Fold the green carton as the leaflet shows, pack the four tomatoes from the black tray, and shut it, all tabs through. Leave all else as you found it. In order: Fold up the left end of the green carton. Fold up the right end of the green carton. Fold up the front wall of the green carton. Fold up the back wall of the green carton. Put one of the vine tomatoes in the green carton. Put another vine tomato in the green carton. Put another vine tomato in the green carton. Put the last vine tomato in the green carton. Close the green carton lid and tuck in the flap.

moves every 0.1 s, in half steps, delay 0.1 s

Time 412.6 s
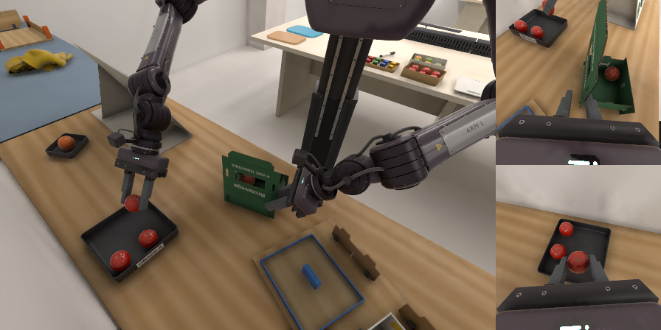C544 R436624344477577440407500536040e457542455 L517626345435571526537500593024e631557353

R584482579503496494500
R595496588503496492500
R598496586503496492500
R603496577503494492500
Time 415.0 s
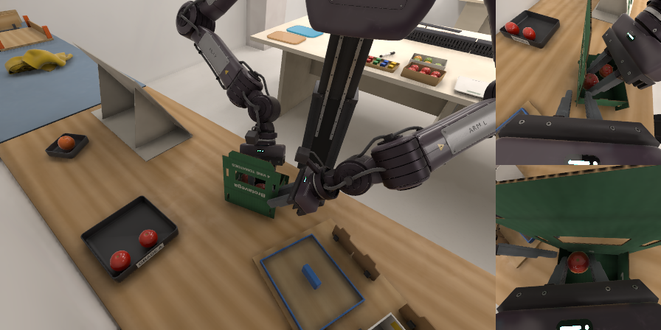C544 R513634356497584446405514527040e468557456 L519626347436571530543500590024e631556352

R506536499
R504528500
R504516500
hold
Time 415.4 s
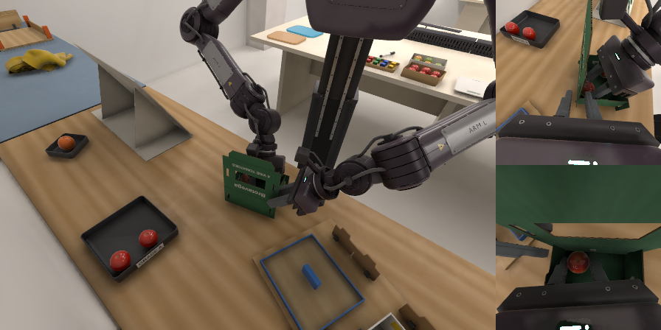C544 R514641355497584446405514527040e470559455 L519626347436571530543500590024e631556352

hold
hold
R502498502500500500507
hold
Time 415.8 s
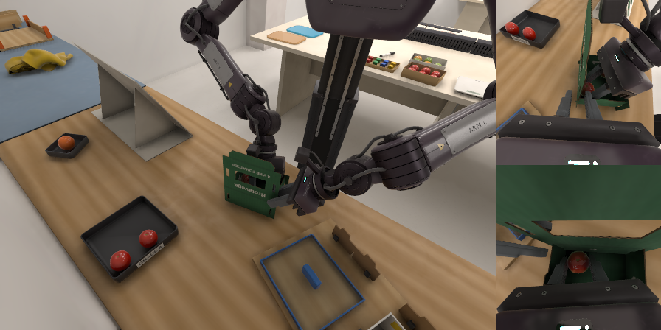C544 R514641355497584446405514527040e470560455 L519626347436571530543500590024e631556352

hold
hold
hold
hold
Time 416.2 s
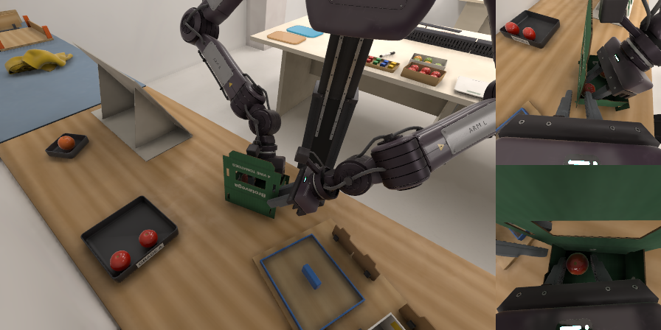C544 R514641355497584446405514527047e470560455 L519626347436571530543500590024e631556352

R500498502
R498500502
R498500502
hold
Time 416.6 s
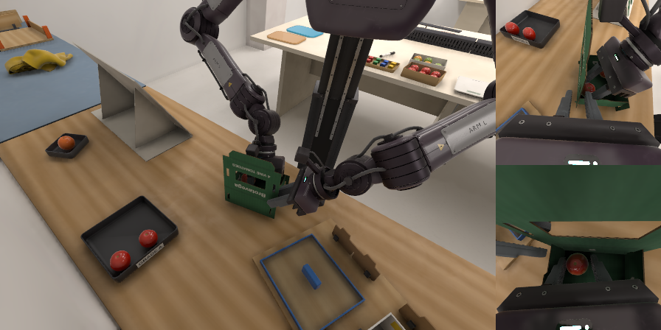C544 R513641355497584446405514527047e470559455 L519626347436571530543500590024e631556352

hold
hold
hold
hold
hold
